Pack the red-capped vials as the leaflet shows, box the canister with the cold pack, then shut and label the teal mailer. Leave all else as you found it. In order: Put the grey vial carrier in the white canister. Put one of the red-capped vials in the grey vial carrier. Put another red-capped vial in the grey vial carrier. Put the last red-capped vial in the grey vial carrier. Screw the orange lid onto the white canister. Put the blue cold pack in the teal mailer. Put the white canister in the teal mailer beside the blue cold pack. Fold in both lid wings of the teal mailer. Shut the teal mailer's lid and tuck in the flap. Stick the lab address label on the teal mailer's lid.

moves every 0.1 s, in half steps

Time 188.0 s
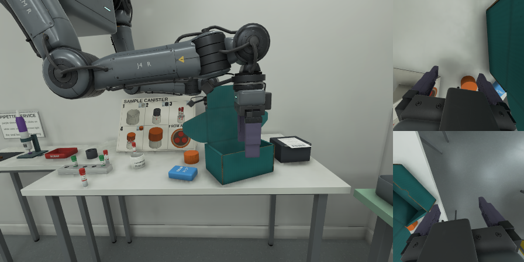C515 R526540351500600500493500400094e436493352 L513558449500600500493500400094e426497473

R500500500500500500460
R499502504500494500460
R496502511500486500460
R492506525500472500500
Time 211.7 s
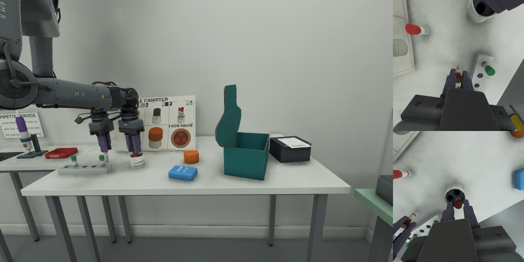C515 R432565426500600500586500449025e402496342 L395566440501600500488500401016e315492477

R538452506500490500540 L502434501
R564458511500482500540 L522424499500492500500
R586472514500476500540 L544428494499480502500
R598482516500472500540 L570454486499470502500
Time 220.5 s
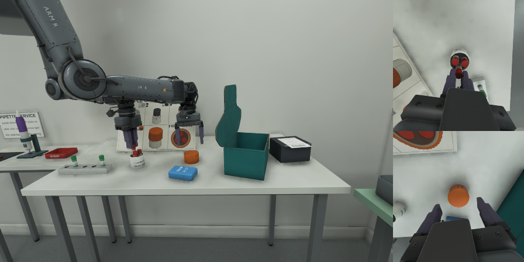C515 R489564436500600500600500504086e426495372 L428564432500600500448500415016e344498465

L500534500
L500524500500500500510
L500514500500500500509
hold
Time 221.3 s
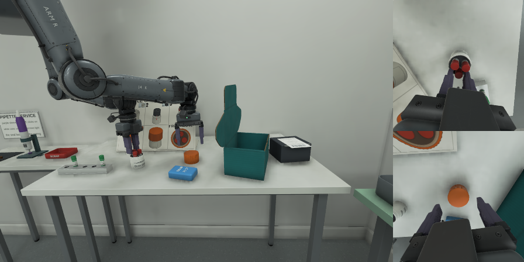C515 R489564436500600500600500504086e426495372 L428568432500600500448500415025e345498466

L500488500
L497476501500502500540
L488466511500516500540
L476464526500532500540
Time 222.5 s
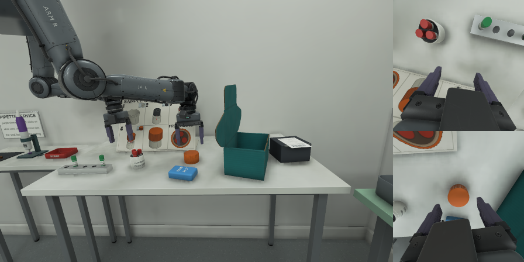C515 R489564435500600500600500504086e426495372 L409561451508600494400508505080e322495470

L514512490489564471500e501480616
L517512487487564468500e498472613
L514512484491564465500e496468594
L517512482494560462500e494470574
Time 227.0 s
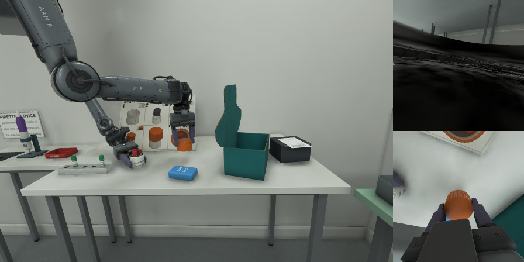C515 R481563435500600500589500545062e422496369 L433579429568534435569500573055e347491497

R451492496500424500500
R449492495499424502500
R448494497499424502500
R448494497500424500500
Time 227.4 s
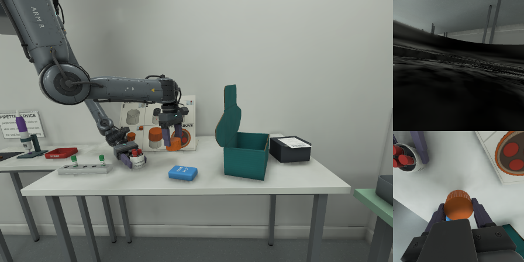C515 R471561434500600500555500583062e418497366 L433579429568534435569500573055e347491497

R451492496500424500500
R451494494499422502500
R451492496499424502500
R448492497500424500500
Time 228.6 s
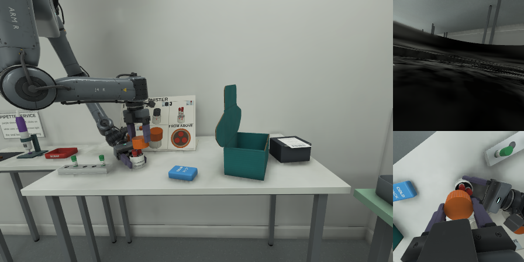C515 R436556431501600500405501531062e400498359 L433579429568534435569500573055e347492497

R469504498499450502500e496498482
R482508498500470500500e510500484
R492506497e509502492
Re503500499
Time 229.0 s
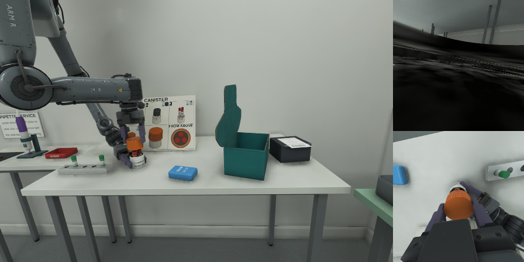C515 R431557430500600500400500505062e401498356 L433579429568534435569500573055e347491496

hold
R502500501500500500500
R502502501
R503510499
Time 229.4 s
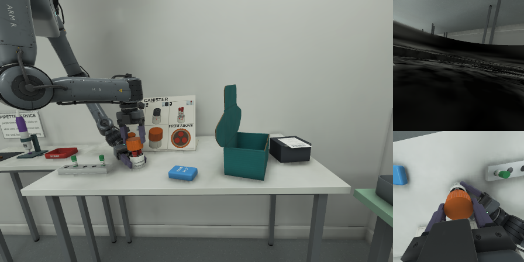C515 R431558430500600500400500505062e401498356 L433579429568534435569500573055e347491496

R503520497
R503528499
R503534499
R501530498
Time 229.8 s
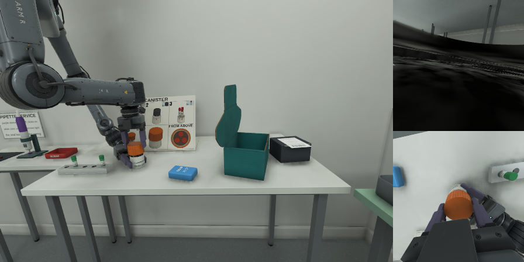C515 R432562430501600500400501505062e411498352 L433579429568534435569500573055e347491496

R500520500
R498510499
hold
R500500500
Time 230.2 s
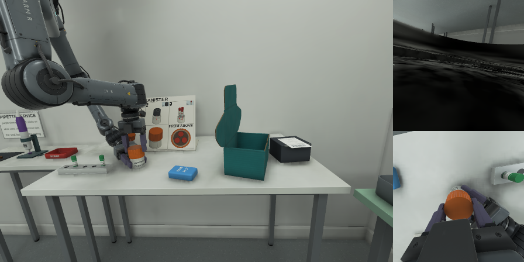C515 R432566430500600500400500505062e416497351 L433579429568534435569500573055e347491496

hold
R499500502500504500500
R500502500500526500500
R500504500500552500500
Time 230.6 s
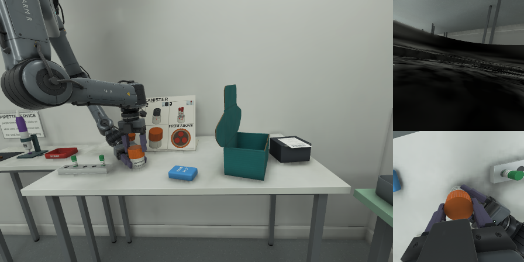C515 R432566430500600500401501513062e415497350 L433579429568534435569500573055e347491496

R500506500500572500500
R500506500499584502500
R500504500499590502500
R500504500500592500500
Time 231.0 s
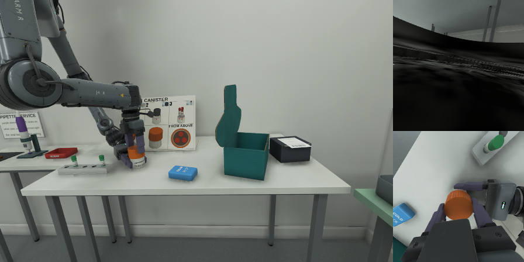C515 R432566430500600499426501567062e410497348 L433580429568534435569500573055e347491497

R500502500502590501500
R500504500502592501500
R499504502501592503500
R499502502501590503500
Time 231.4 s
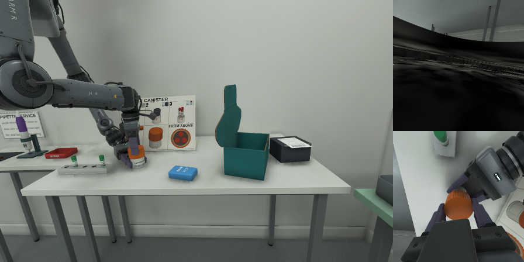C515 R432567430500600499486501599062e407497346 L433580429568535436569500573055e347491497

R499502502502590501500
R500504500502590501500
R500504500502590501500
R500504500500590500500
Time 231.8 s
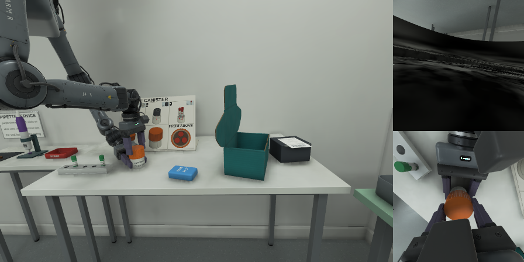C515 R432567430500600500552500586062e405497345 L433580429568535436569499573055e347491497

R500504500500592500500
R500504500502592501500
R500504500502590501500
R500504500500590500500
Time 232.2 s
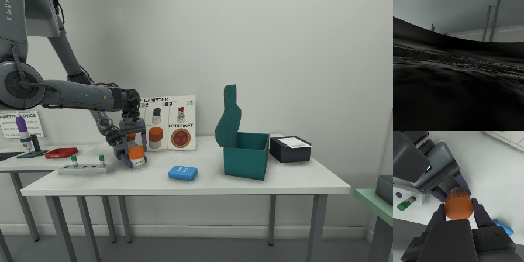C515 R432567430500600500594500533062e403497345 L433580429568535436569499573055e347491497

R500504500500590500500
R502504501502590501500
R500504500502592501500
R500504500500592500500
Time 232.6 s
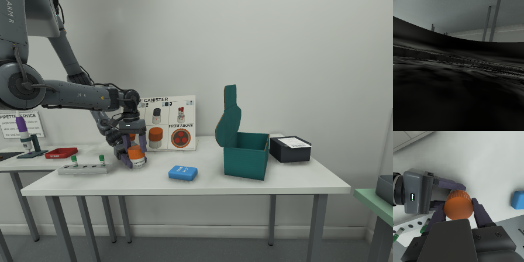C515 R432567430500600500597500474062e402497347 L433580429568535436569500573055e347491497

R500504500500590500500
R502504501500590500500
R502504501502590501500
R502504501502590501500
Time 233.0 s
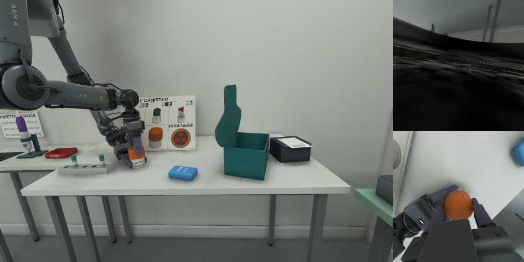C515 R432567430500600500551500414062e401497351 L433580429568534436569500573055e347491497

R500504500502592501500
R502504501502592501500
R501502503502590501500
R501502503502590501500
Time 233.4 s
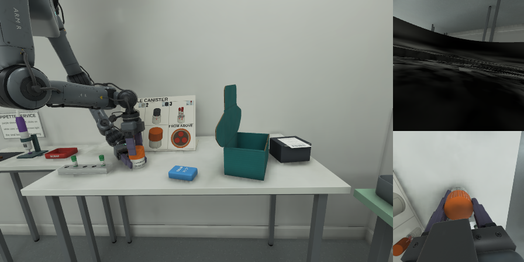C515 R432567430500600500493500400062e397497358 L433580429568535436569500573055e347491497

R501502503502590501500
R501502503502590501500
R502502501502588501500e452488543
R502502501501558498500e478494516
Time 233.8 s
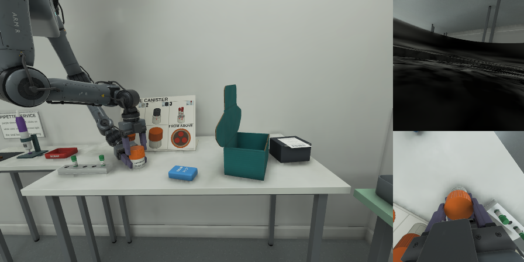C515 R432567430500600500432500427062e389495367 L433580429568534436569500573055e347491497

R502502501501538498500e490498503
R502502501500532500500e493498502
R502502501500528500500e497500497
R502502501501530498500e494500498
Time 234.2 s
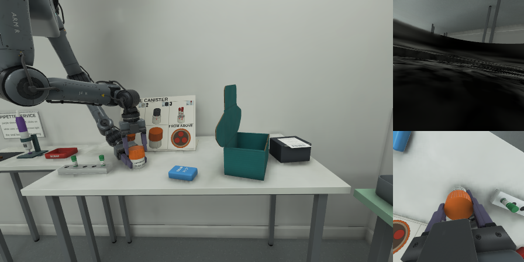C515 R432567430500600500411500453062e389495368 L433580429568534436569500573055e347491496

R502502501501526498500e499502496
R502502501500534500500
R502502501500528500500
R500502500501512498500
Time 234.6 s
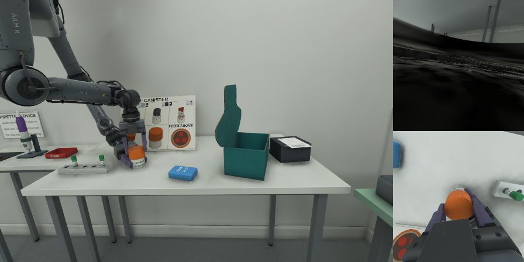C515 R432567430500600499404500473062e388495369 L433580429568534436569500573055e347491497

hold
hold
R502502501
R502502501500500500513
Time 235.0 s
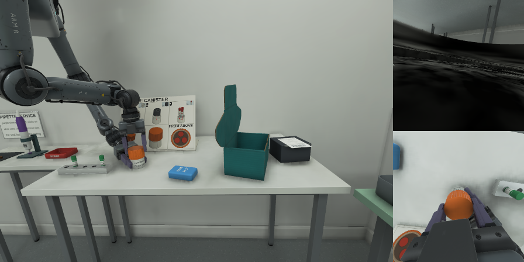C515 R432567430500600500403500476062e387495369 L433580429568534435569500573055e347491497

hold
Re500502494
hold
R500500500501494498500
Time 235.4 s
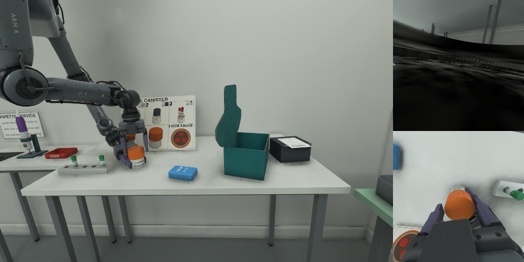C515 R432567430500600500403500475075e388495368 L433579429568534435569500572055e347492497

R500500500500472500500
R500500500500446500500
R502500501500426500500
R500500500500414500500
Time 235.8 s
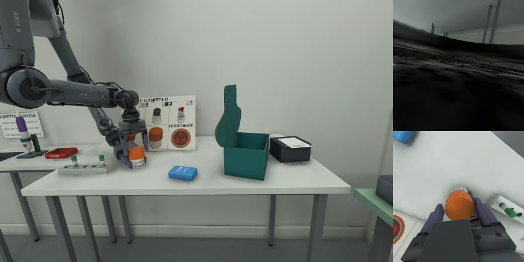C515 R432567430501600500418500442075e393496363 L433579429568534435569500573055e347491497

R500500500500408500500
R500500500500408500500
R500498500501410503500
R500500500501408503500
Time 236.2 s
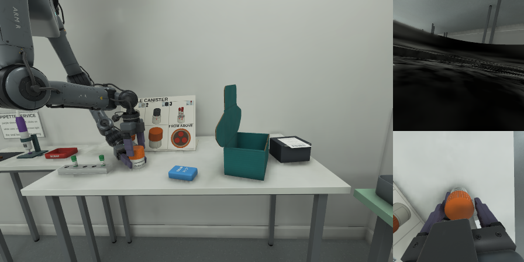C515 R432567430500600500485500401075e399497355 L433579429568534435569500573055e347491497

R499500502500408500500
R499500502500410500500
R500500500500410500500
R500500500502410501500
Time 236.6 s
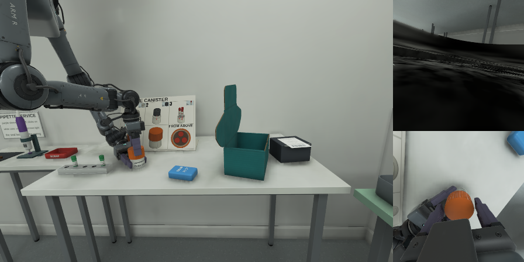C515 R432567430500600500553500415075e402497349 L433579429568534435569500573055e347491497

R500500500502408501500
R500500500500408500500
R500500500500408500500
R500500500500410500500
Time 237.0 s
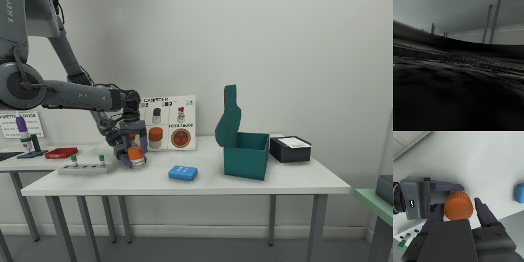C515 R432567430500600500595500470075e403497346 L433579429568534435569500573055e347491497

R498500499500410500500
R500500500500408500500
R502500501500408500500
R500500500500408500500
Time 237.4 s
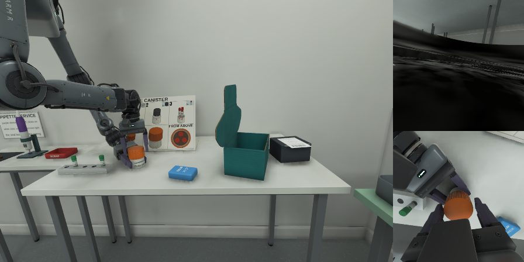C515 R432567430500600500592500539075e405497345 L433579429568534435569500573055e347491497

R500500500500416500500
R500500500500430500483
R500500500500454500500
R500500500500480500500
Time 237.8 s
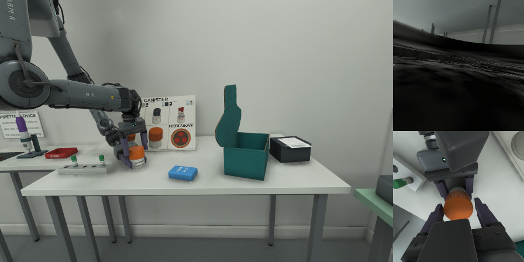C515 R432567430500600500565500576075e406497345 L433579429568534435569500573055e347491497

hold
hold
R499500502
R499502502
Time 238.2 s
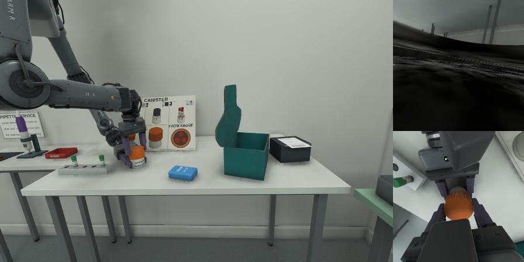C515 R432567430500600500565500576063e406497345 L433580429568534435569500573055e347491497

R499504502502500501493
R499506502502500501504
hold
R499504502
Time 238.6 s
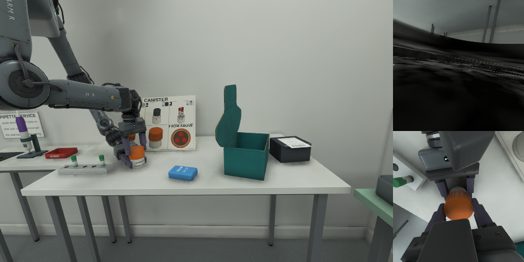C515 R432567430500600500565500576062e406497345 L433580429568534436569500573055e347491497

R499504502500518500500
R499504502500542500500
R499504502502564501500
R499504502502582501500 L501500498500500500500
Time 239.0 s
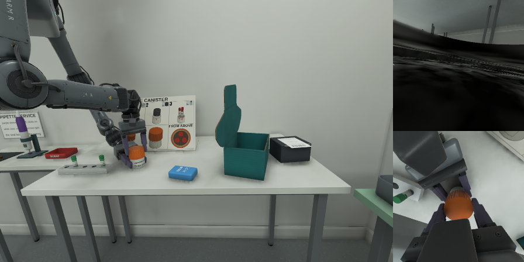C515 R432567430500600500588500548063e406497345 L433580429568534435569500573055e347491497

R499504502502590501500
R499504502502590501500
R499504502502590501500
R499504502502592501500
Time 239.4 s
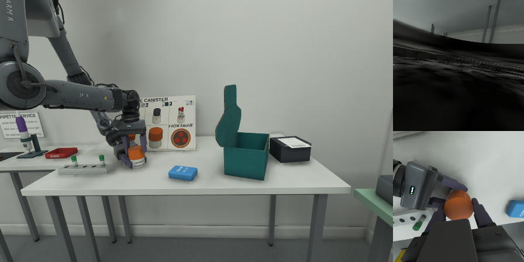C515 R432568430500600500600500491063e404497345 L433580429568534436569500573055e347491497

R501504503502592501500
R501504503502590501500
R501504503502592501500
R501504503502592501500
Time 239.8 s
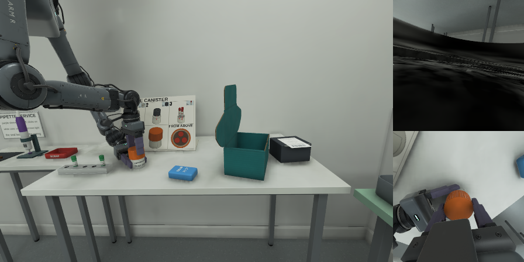C515 R432568430500600499565499424063e403497347 L433580429568534436569500573055e347491497

R501502503502590501500
R501502503502592501500
R501502503503592499500
R501504503503592499500
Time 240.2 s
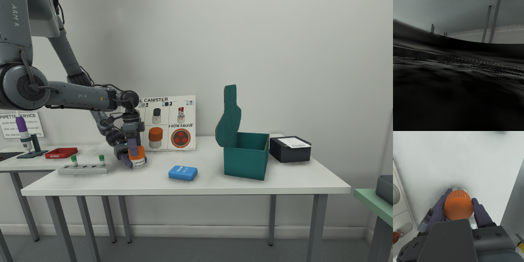C515 R432568430500600499511499401063e401497351 L433580429568534436569500573055e347491497

R502504501502592501500
R502502501503590499500
R500502500503584499500
R500502500503574499500e462496538
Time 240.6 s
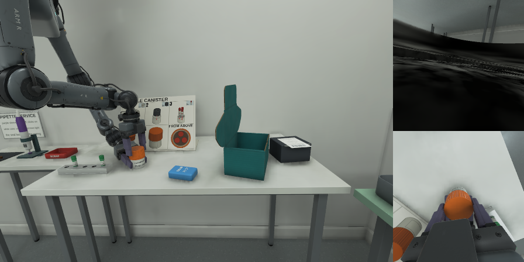C515 R432568430500600499447499415063e398497357 L433580429568534436569499573055e347491497

R499502502503552499512
R501502503503526499500
hold
hold
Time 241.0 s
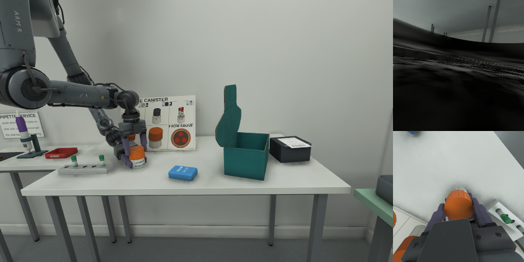C515 R432568430500600500428500430071e395497361 L433580429568534435569500573055e347492497

hold
hold
R498496499500486500500
R500496500500462500500
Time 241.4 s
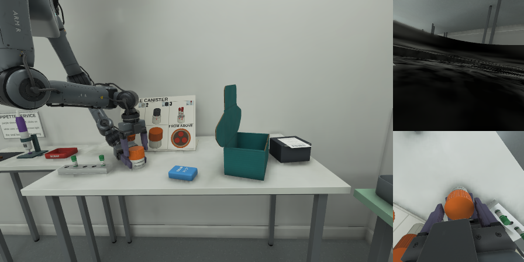C515 R432568430500600500435500424075e394497361 L433580429568534435569500573055e347492497

R503498499500438500500
R500498500500422500500
R500498500500412500500
R500500500500410500500
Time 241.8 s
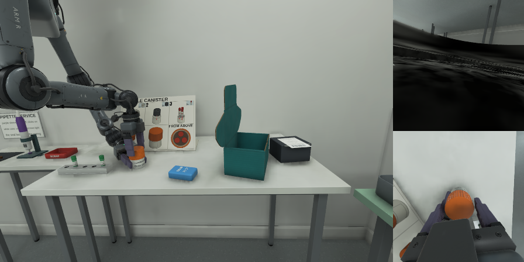C515 R432567430500600500481500402075e399498354 L433580429568534435569500573055e347492497

R500500500500410500500
R498500499500410500500
R500500500502410501500
R500500500500412500500
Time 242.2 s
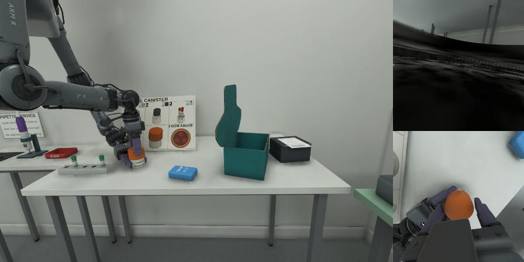C515 R432568430500600500556500417075e401497349 L433580429568534435569500573055e347492497

R499500502500412500500
R500500500500410500500
R500500500500410500500
R500500500500412500500
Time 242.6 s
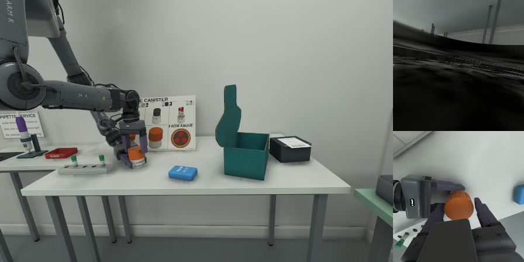C515 R432567430500600500596500472075e403497346 L433580429568534435569500573055e347492497

R500500500500412500500
R500500500500410500500
R500500500500410500500
R500500500500410500500
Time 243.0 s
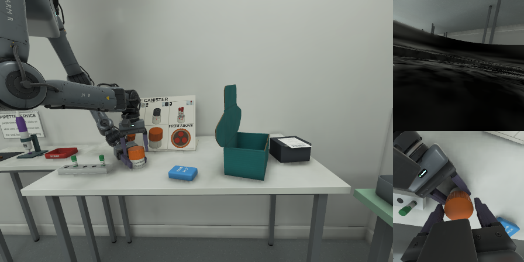C515 R432567430500600500592500540075e405497345 L433580429568534435569500573055e347492497

R500500500500412500500
R500500500499412502500
R500500500500410500500
R499500502500410500500
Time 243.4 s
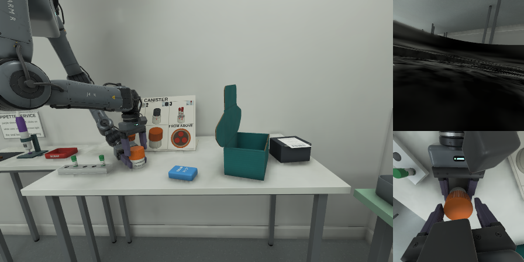C515 R432567430500600500545500589075e407497346 L433580429568534435569500573055e347492497

R500500500500410500500
R500500500500410500500
R500500500500418500500
R500500500500430500500
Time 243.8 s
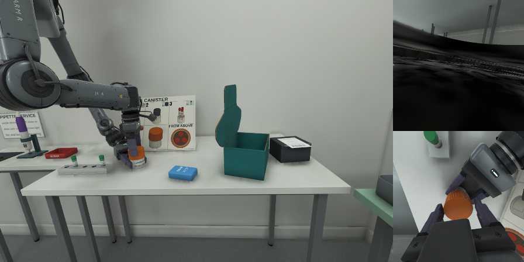C515 R432567430500600500481500598075e411497348 L433580429568534435569500573055e347492497

R500500500500452500483
hold
hold
R499500502499500502500
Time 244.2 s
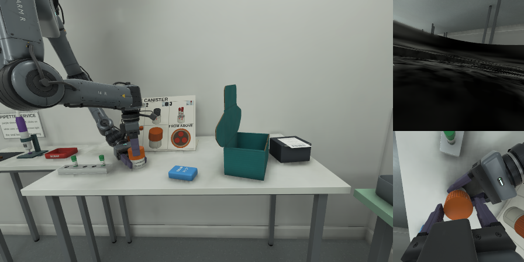C515 R432567430500600500467500594073e412497348 L433580429568534435569500573055e347492497

R500500500
hold
hold
R500502500
R500504500500500500494
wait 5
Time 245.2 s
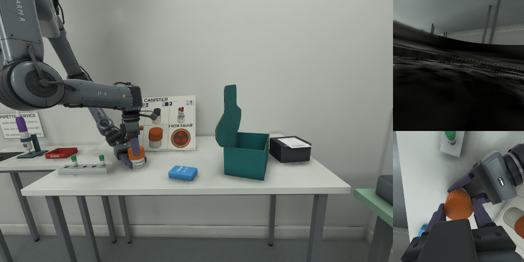C515 R432567430500600500466500594062e411498349 L433580429568534436569500573055e346492497

R500504500500514500500
R500504500500540500500
R500504500500564500500
R500504500500580500500
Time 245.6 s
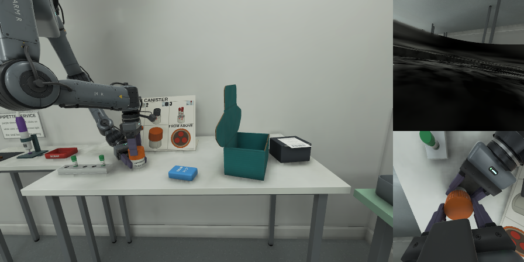C515 R432567430500600500501500600062e410497348 L433580429568534435569500573055e347492497

R500504500500588500500
R500504500500592500500
R500504500500592500500
R500506500500592500500
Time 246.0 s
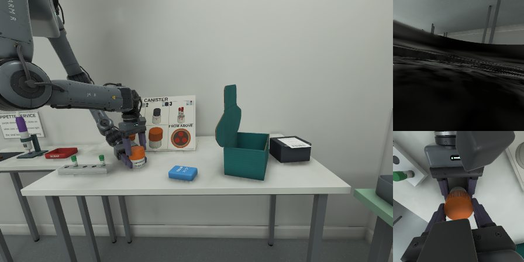C515 R432568430500600500564500577062e407497346 L433580429568534435569500573055e347492497

R499504502500594500500
R499504502502594501500
R500506500502592501500
R499504502502592501500
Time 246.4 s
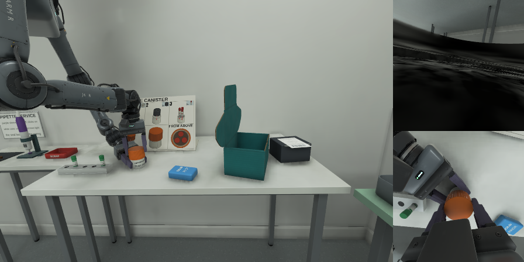C515 R432568430500600500598500518062e405497345 L433580429568534436569500573055e347492497

R499504502501592503500
R499504502501592503500
R499506502502592501500
R499506502502594501500
